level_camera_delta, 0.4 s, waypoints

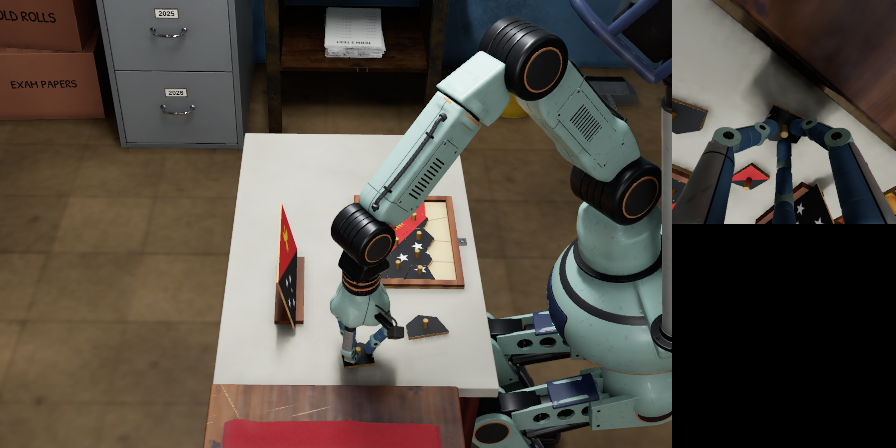R 53 1154 1012, 0 100 0, -99 0 -12, 17, tips 0 -17 147, 14 8 147, -14 8 147. Base. Camera 1178, 1 66 75, 100 -1 0

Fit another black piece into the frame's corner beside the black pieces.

R500502500500500500492t500506500i495497500m504497500 B500500500
